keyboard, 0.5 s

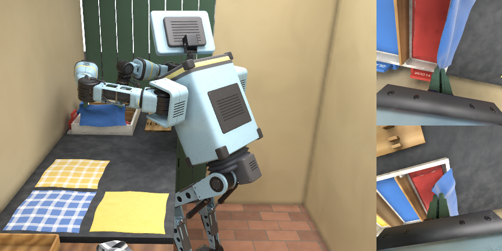R -351 610 1852, -15 99 -1, 1 -1 -100, 2. L -538 610 1839, -13 99 1, 1 1 -100, 2. Base. Camera 1569, 1 36 93, 100 -3 0

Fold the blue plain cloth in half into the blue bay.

B 65 -75 -0.2
